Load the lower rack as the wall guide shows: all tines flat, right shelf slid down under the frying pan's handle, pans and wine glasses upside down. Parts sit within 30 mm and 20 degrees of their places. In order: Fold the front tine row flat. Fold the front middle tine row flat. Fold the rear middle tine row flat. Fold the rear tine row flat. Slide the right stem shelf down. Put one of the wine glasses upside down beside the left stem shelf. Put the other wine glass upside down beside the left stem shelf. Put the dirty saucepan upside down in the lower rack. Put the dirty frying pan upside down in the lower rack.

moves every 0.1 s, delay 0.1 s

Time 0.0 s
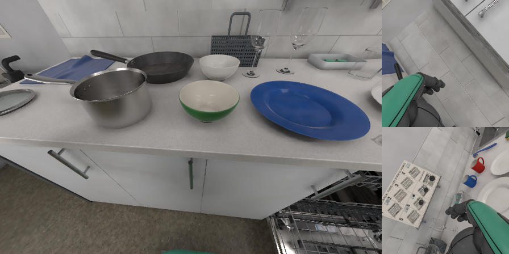C545 R596468274462502592590525537096t515488623i521606624m504606625r487607622l472604602e619529178 L461480319570496572572505430096t515512623i521394624m504394625r487393622l472396602e393550271 E504528

hold
E490491
E466469
E431439
E399410
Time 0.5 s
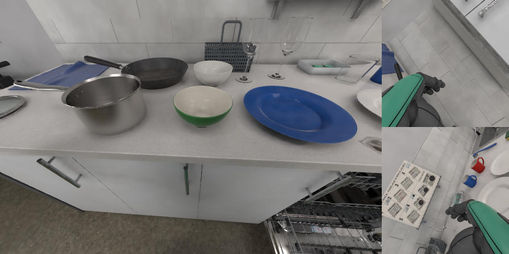C542 R593469279456502590587525542096t515488623i521606624m504606625r487607622l472604602e621531184 L456481316565496576576505435096t515512623i521394624m504394625r487393622l472396602e391551263 E501524

E378392
E375389
E390403
E423431
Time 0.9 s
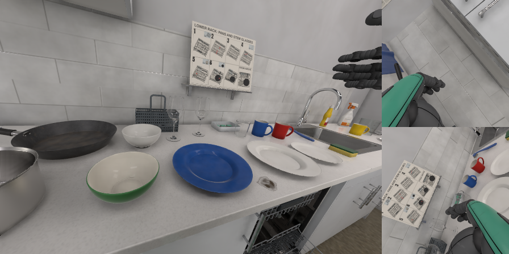C516 R561480313421502561559525576096t515488623i521606624m504606625r487607622l472604602e628541240 L421492285525496597597505475096t515512623i521394624m504394625r487393622l472396602e386562209 E473500

hold
hold
hold
hold
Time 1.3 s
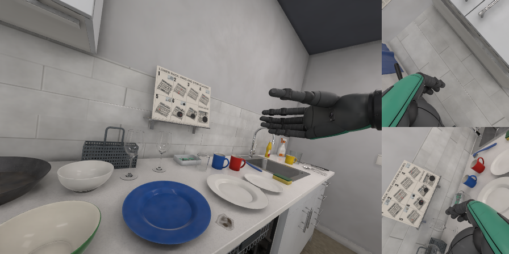C504 R543485323410502544543525587096t515488623i521606624m504606625r487607622l472604602e624546265 L412497268505496600600505495096t515512623i521394624m504394625r487393622l472396602e393567187 E462490

hold
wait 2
B496500500
B487500500
B474501500
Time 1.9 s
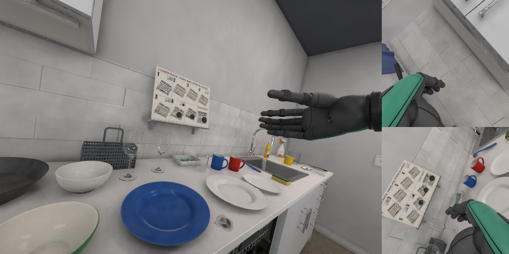C504 R543485323410502544543525587096t515488623i521606624m504606625r487607622l472604602e624546266 L412497268505496600600505495096t515512623i521394624m504394625r487393622l472396602e393567186 E462489

B461501500
B450502500
B442502500
B436502500
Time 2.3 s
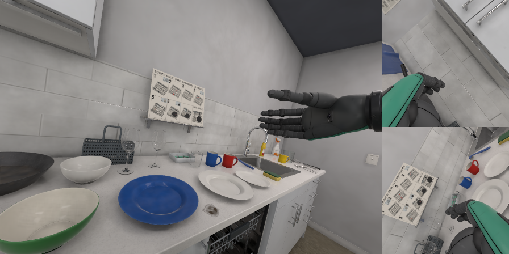C504 R543485323410502544543525587096t515488623i521606624m504606625r487607622l472604602e622546268 L412497268505496600600505495096t515512623i521394624m504394625r487393622l472396602e391567189 E462489

B433502500
B433502499
B436502499
B441502500
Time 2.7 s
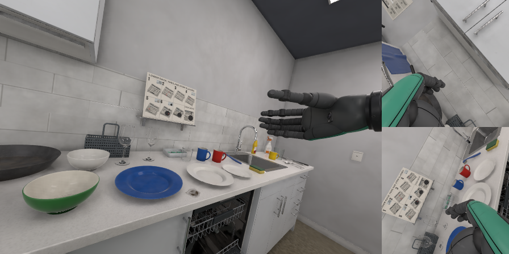C504 R543485323410502544543525587096t515488623i521606624m504606625r487607622l472604602e622546269 L412497268505496600600505495096t515512623i521394624m504394625r487393622l472396602e391567189 E462489

B450502500
B460501500
B473500500
B486500500
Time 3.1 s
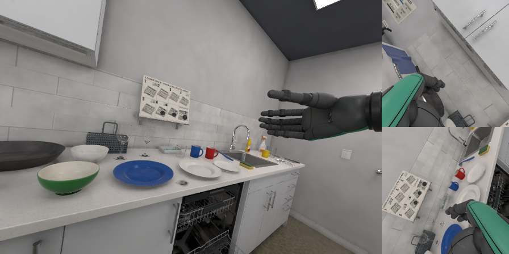C503 R543485323410501544543525587096t515488623i521606624m504606625r487607622l472604602e623546268 L412497268505496600600505495096t515512623i521394624m504394625r487393622l472396602e392567188 E462489

B496500496
B499500489
B499499480
B498498471
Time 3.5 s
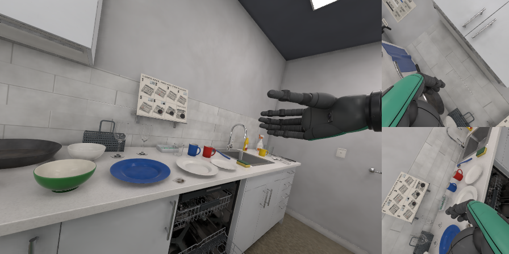C504 R543485323410502544543525587096t515488623i521606624m504606625r487607622l472604602e624546266 L412497268505496600600504495096t515512623i521394624m504394625r487393622l472396602e394567185 E462489

B497497462
B497497453
B496497444
B496497437
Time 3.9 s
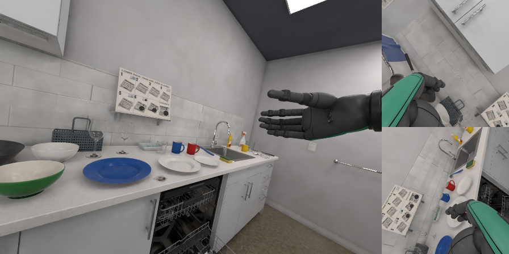C504 R543485323410502544543525587096t515488623i521606624m504606625r487607622l472604602e622546268 L412497268505496600600505495096t515512623i521394624m504394625r487393622l472396602e393567184 E462489

B495496431
B494495426
B493495421
B493495417
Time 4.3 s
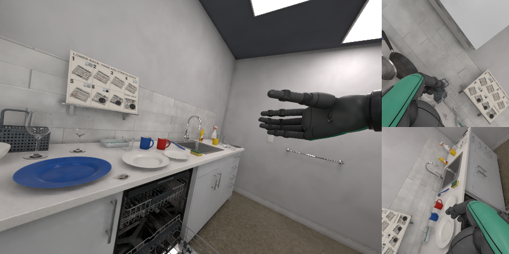C504 R543485323410502544543525587096t515488623i521606624m504606625r487607622l472604602e622546269 L412497268505496600600505495096t515512623i521394624m504394625r487393622l472396602e393567183 E462489

B493496414
B493495413
B493495412
B493495413
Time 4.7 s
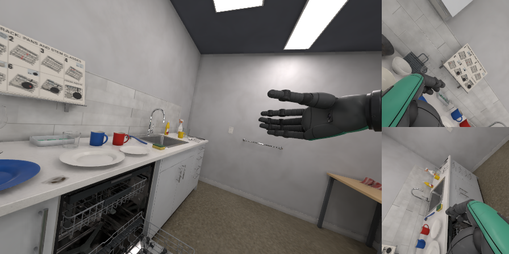C504 R543485323410502544543525587096t515488623i521606624m504606625r487607622l472604602e621546269 L412497268505496600600505495096t515512623i521394624m504394625r487393622l472396602e393567183 E462489

B493496415
B494495418
B494495422
L500500500 B494496427
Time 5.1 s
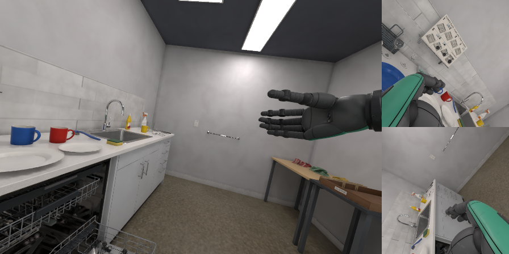C504 R543485323410502544543525587096t515488623i521606624m504606625r487607622l472604602e622546269 L412497268505496600600505495096t515512623i521394624m504394625r487393622l472396602e393567183 E462489

R500500500 B494496433
B495496439
B496497447
B497498455
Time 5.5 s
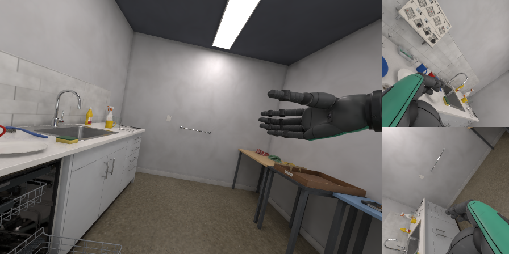C504 R543485323410502544543525587096t515488623i521606624m504606625r487607622l472604602e622546268 L412497268505496600600505495096t515512623i521394624m504394625r487393622l472396602e393567184 E462489

B497498464
B498498473
B498499483
B499500491
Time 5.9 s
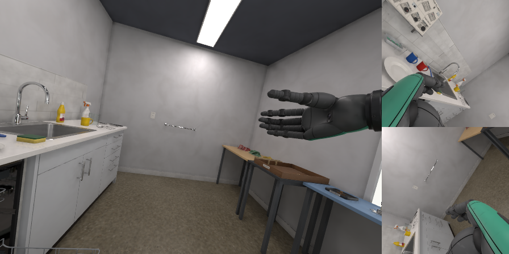C504 R543485323410502544543525587096t515488623i521606624m504606625r487607622l472604602e623546267 L412497268505496600600505495096t515512623i521394624m504394625r487393622l472396602e393567186 E462489

B500502494
B501505489
B502510479
B502515469
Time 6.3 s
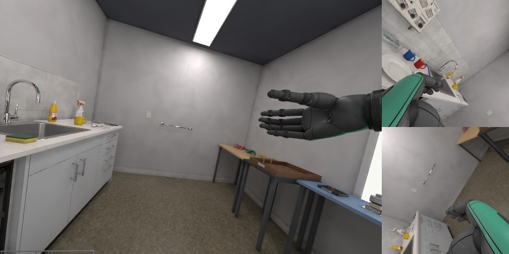C504 R543485323410502544543525587096t515488623i521606624m504606625r487607622l472604602e624546267 L412497268505496600600505495096t515512623i521394624m504394625r487393622l472396602e393567186 E462489

B503519460
B504523452
B505527444
B505530436
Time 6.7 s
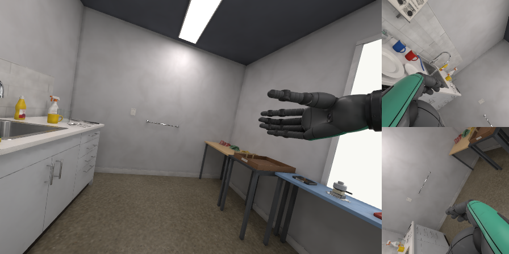C504 R543485323410502544543525587096t515488623i521606624m504606625r487607622l472604602e623546269 L412497268505496600600505495096t515512623i521394624m504394625r487393622l472396602e394567185 E462489

B506533430
B507536424
B507538420
B508539416
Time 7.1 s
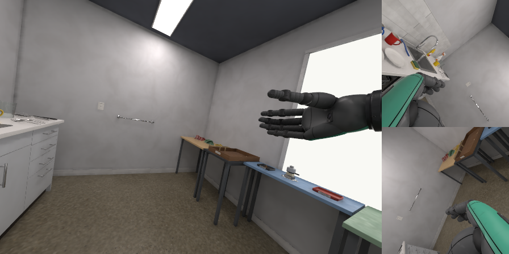C504 R543485323410502544543525587096t515488623i521606624m504606625r487607622l472604602e623546270 L412497268505496600600505495096t515512623i521394624m504394625r487393622l472396602e395567184 E462489

B508540414
B509541413
B508541413
B508540414
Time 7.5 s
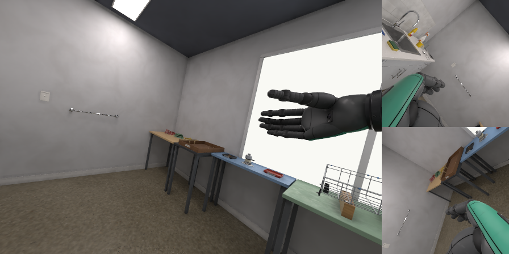C504 R543485323410502544543525587096t515488623i521606624m504606625r487607622l472604602e623546270 L412497268505496600600505495096t515512623i521394624m504394625r487393622l472396602e395567184 E462489

B508539416
B508538420
B507536424
B506533430
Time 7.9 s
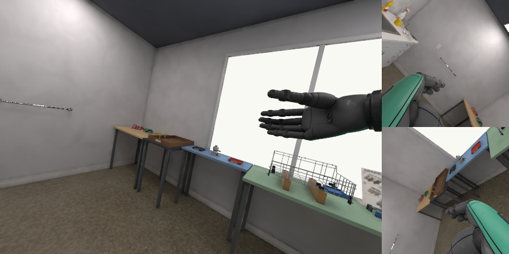C504 R543485323410502544543525587096t515488623i521606624m504606625r487607622l472604602e624546270 L412497268505496600600505495096t515512623i521394624m504394625r487393622l472396602e395567184 E462489

B505530436
B504527443
B504523451
B503519460
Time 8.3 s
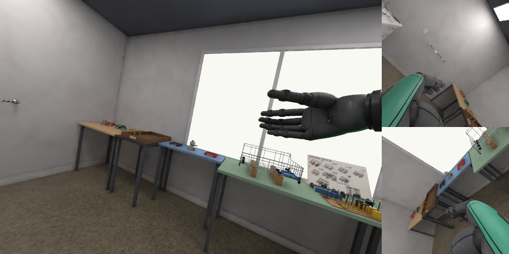C504 R543485323410502544543525587096t515488623i521606624m504606625r487607622l472604602e624546268 L412497268505496600600505495096t515512623i521394624m504394625r487393622l472396602e394567185 E462489

B502515469
B501510478
B501506488
hold
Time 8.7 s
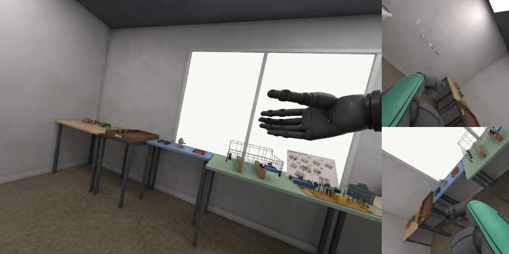C504 R543485323410502544543525587096t515488623i521606624m504606625r487607622l472604602e624546267 L412497268505496600600505495096t515512623i521394624m504394625r487393622l472396602e394567186 E462489

hold
hold
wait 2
E501501
E513507
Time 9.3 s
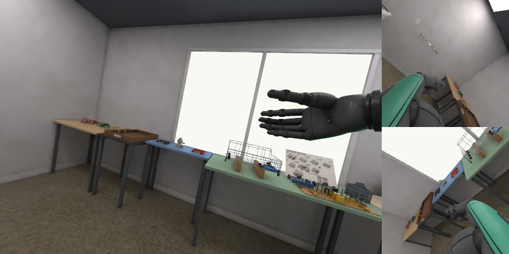C504 R543485323410502544543525587096t515488623i521606624m504606625r487607622l472604602e624546266 L412497268505496600600505495096t515512623i521394624m504394625r487393622l472396602e393567187 E462489

E535519
E566534
E597550
E626565
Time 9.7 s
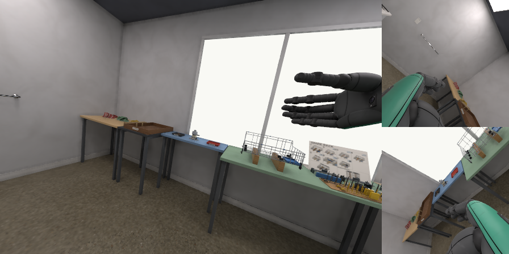C510 R557482315418502557556525579096t515488623i521606624m504606625r487607622l472604602e628544246 L419495281520496598598505480096t515512623i521394624m504394625r487393622l472396602e388564203 E470494

E648577
E664585
E672589
E672589
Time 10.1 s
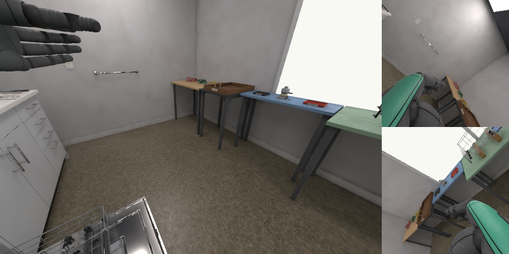C530 R596474271463502593590525536096t515488623i521606624m504606625r487607622l472604602e618535174 L462486317570496571571505430096t515512623i521394624m504394625r487393622l472396602e393556269 E505512

E663585
E646576
E623564
E593548
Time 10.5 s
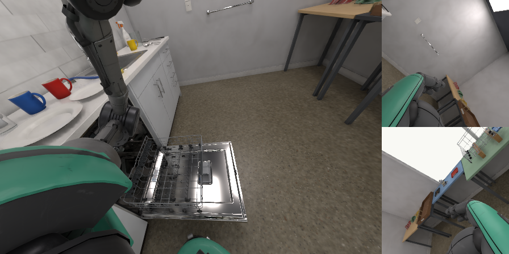C544 R606468206527502596593525474096t515488623i521606624m504606625r487607622l472604602e565530116 L527481324599496514514505401096t515512623i521394624m504394625r487393622l472396602e444550328 E543532

E560531
hold
hold
hold
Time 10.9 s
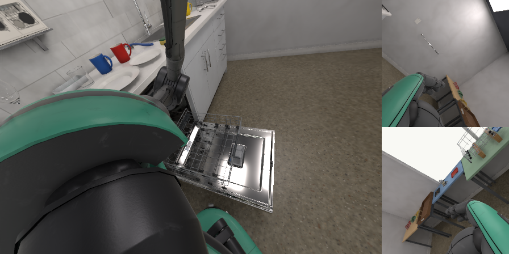C547 R597467181551502586583525450096t515488623i521606624m504606625r487607622l472604602e534528104 L553479315599496487488505401096t515512623i521394624m504394625r487393622l472396602e473549341 E558540

hold
hold
hold
R513515515489495494500 L510518517491499502500
R527530531479491487500 L519536534482497505500
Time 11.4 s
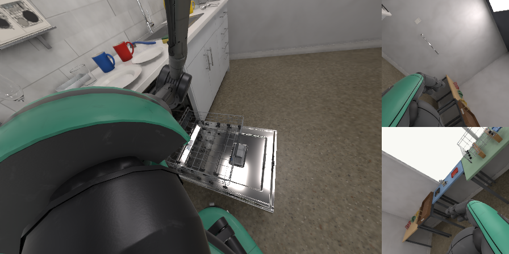C547 R597467180551502586583524450096t515488623i521606624m504606625r487607622l472604602e533528104 L553479315599496487487504401096t515512623i521394624m504394625r487393622l472396602e474549341 E559540

R535538541473488484500 L525548544477496507500
R535538541473488483500 L523549543478496507500e491524492
R534538540473488483500 L518551539480496507500e488522492
R532538540473488483500 L512553535483495508500e486519492
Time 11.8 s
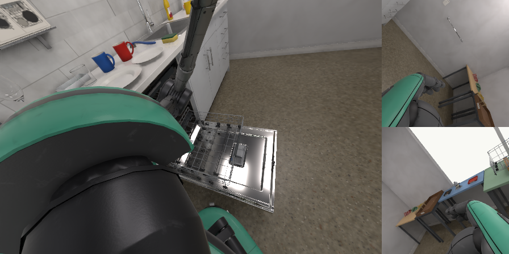C547 R610483196539525588592488462096t515488623i521606624m504606625r487607622l472604602e535529105 L563499332600502492492473404096t515512623i521394624m504394625r487393622l472396602e471559338 E559540

R532538541473488484500 L510556533484494509500e487518492
R533539541473488484500 L509558532485494510500
R534539542473488483500 L505560529487494511500
R533539542473489483500 L500561525489494512500
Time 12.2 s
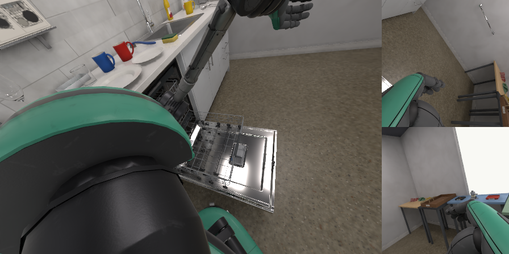C547 R623500212533550580590458490096t515488623i521606624m504606625r487607622l472604602e547526108 L567523346599513497504452412096t515512623i521394624m504394625r487393622l472396602e465567335 E559540

R532539542473489483500 L496561523490494512500e483510493
R532539542473488483500 L494562522490494512500e483508493
R532539543473488483500 L491562519491494513500e484508493
R532539543473488483500 L488562515493494513500e485508492
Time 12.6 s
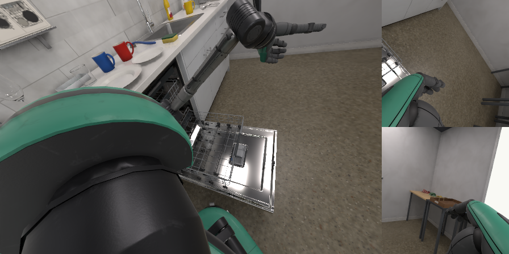C547 R637516229534570563577441524096t515488623i521606624m504606625r487607622l472604602e566528118 L565549356596529502520442421096t515512623i521394624m504394625r487393622l472396602e459572331 E559540

R532539543473489483500 L485563512494494513500e483507492
R530537540475489485500 L482562511495493514500e483505492
R519525526484493490500 L480562509495493514500e485505493
R507510510493497495500 L478561507495493514500e486505493
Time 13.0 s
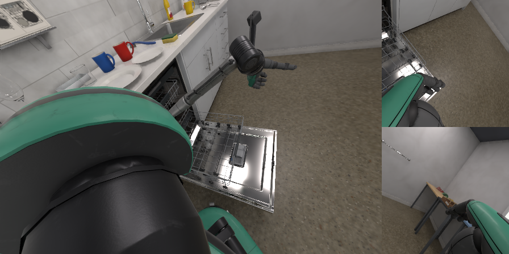C547 R649532244542581541557441557096t515488623i521606624m504606625r487607622l472604602e583534134 L559575361588547507537441428096t515512623i521394624m504394625r487393622l472396602e452575328 E559540

R501501500499500498500 L474560503496494514500e485505492
L470557500497494515500e484503492
L467557497498493515500e484503492
L467557496498493515500e486503492
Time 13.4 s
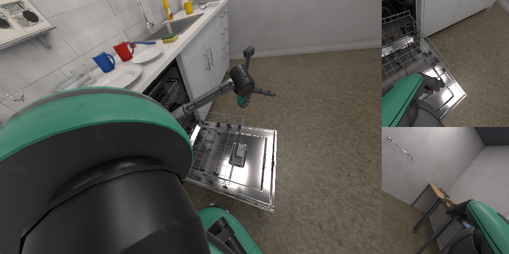C547 R650533245544581540555441559096t515488623i521606624m504606625r487607622l472604602e585534137 L548600363576564512555447436096t515512623i521394624m504394625r487393622l472396602e445577325 E559540

L466556495498493515500e488503491
L464554494498493515500e490504491
L460551490499493515500e488504491
L458549487500493515500e488503491
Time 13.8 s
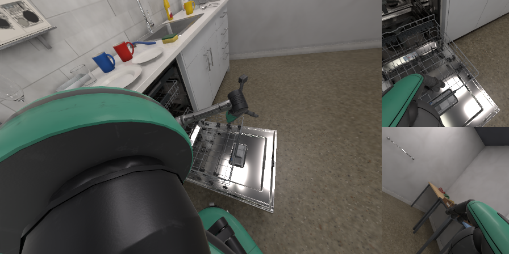C547 R650533245544581540555441559096t515488623i521606624m504606625r487607622l472604602e585534137 L533624361560578517571458443096t515512623i521394624m504394625r487393622l472396602e440578321 E559540

L456546486501493515500e488503490
L455545484500492516500e490504490
L454545483500492516500e492507488
L458542485500493514500e494514480
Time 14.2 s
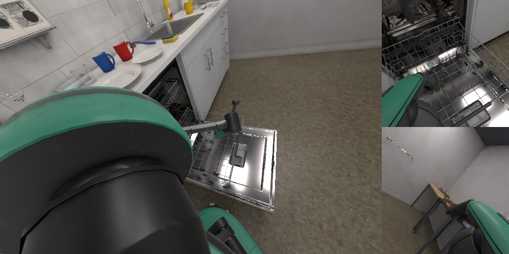C547 R650533245544581540555441559096t515488623i521606624m504606625r487607622l472604602e585535137 L514643355540589522583475451096t515512623i521394624m504394625r487393622l472396602e435579317 E559540

L472527490500496509500e496513481
L489510496500498504500
hold
hold
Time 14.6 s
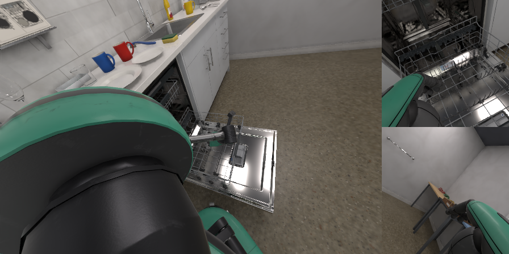C547 R650533245544581540555441559096t515488623i521606624m504606625r487607622l472604602e585535137 L504653352529593524588484455096t515512623i521394624m504394625r487393622l472396602e433583311 E559540

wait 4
R500499500
hold
hold
R499499499 Lt517492501
Lt518484502
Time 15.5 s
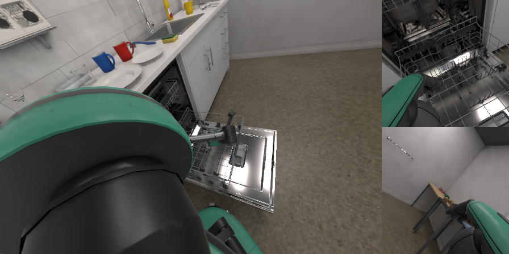C547 R650533245544581540555441559096t515488623i521606624m504606625r487607622l472604602e585535137 L504653352529593524588484455096t515512623i521394624m504394625r487393622l472396602e433584311 E559540

Lt515468503
Lt508467500
Lt505465496
Lt504465491
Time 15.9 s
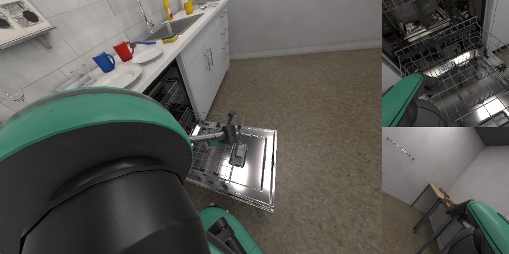C547 R650533245544581540555441559096t515488623i521606624m504606625r487607622l472604602e584534136 L504653352529593524588484455073t534483626i521394624m504394625r487393622l472396602e433584311 E559540

Lt503467487
Lt502470483
hold
hold
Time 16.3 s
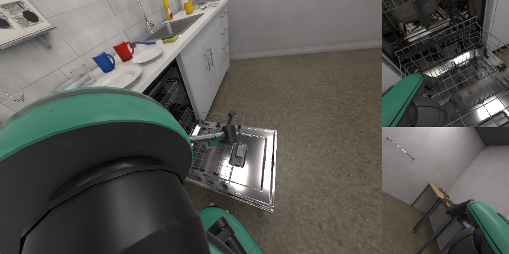C547 R650533245544581540555441559096t515488623i521606624m504606625r487607622l472604602e584534136 L504653352529593524588484455031t539441613i521394624m504394625r487393622l472396602e433583311 E559540

hold
R501503501 L500502500t506499497e500507494
R501511501e504517503 L500509499t515498493e501522482
R502522501499500501500e506533505 L499520498500500501500t515498493e502538472
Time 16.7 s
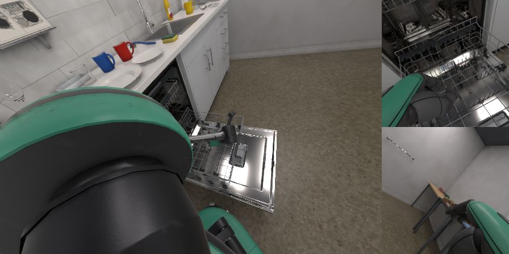C547 R650533245544581540555441559096t515488623i521606624m504606625r487607622l472604602e585535136 L504653352529593524588484455022t541431605i521394624m504394625r487393622l471396602e433584310 E559540

R502530501e507543506 L499527499500500501500t514497491e505547467
R502531501e507544505 L499529500500500501500t513496490e507548466
R500527501500500500500e507541504 L500526500t512496489e508544470
R500522500e507538504 L500523500t510495488e508540473
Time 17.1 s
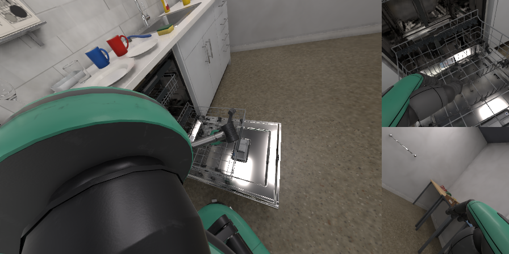C548 R646534244542582539556442560096t515488623i521606624m504606625r487607622l472604602e583539136 L498653348527593523589485456018t561428594i521394624m504394625r487393622l471397603e430590294 E559540

R499521500e507537505 L500522500t508495488e510538473
R499519499e507536505 L500520500t504496490e511537473
R499517499e508536506 L501519501t503497494e515538469
R498512499e509537508 L501514501501500499500t502498497e520538467
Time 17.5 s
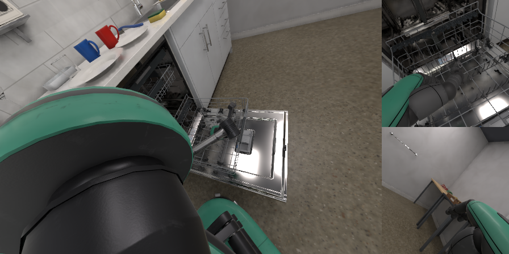C549 R641530242542582540555442560096t515488623i521606624m504606625r487607622l472604602e582541135 L491649345527593524589485457012t572421579i521394624m504394625r487393622l471397603e428593279 E559540

R497504499501500499500e509532510 L502507501e524533465
R498497498e505519507 L502500501501500499500e520519474
L501497501e511506487
hold
